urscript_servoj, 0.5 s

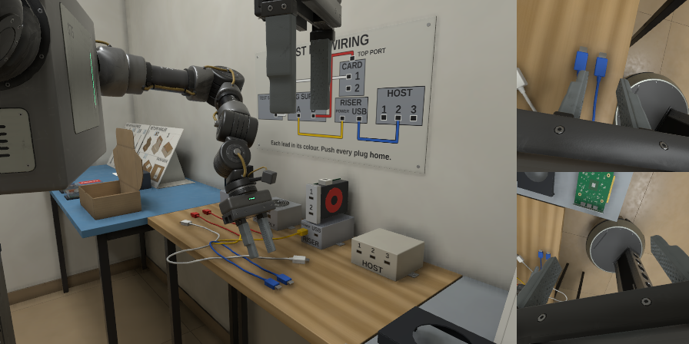R joints 147 46 -123 133 -73 35 -149, 380 -310 379, 0 0 -100, -64 -77 0, 110. L joints 86 22 -118 119 -35 -27 -76, 434 35 73, 19 -46 -87, -93 -38 0, 36. Torso joints 754. Camera 243 -630 375, 27 94 -19, 96 -27 -2
servoj([2.5693, 0.7944, -2.1383, 2.3177, -1.2699, 0.6130, -2.5959]) # right
rq_move(0) # right
servoj([1.5041, 0.3889, -2.0650, 2.0705, -0.6045, -0.4766, -1.3273]) # left
rq_move(172) # left
set_torso([0.754])

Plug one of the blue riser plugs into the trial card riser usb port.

servoj([2.5700, 0.7942, -2.1376, 2.3191, -1.2695, 0.6133, -2.5942]) # right
servoj([1.3988, 0.3233, -2.0694, 1.9344, -0.5558, -0.5034, -1.3768]) # left
rq_move(200) # left
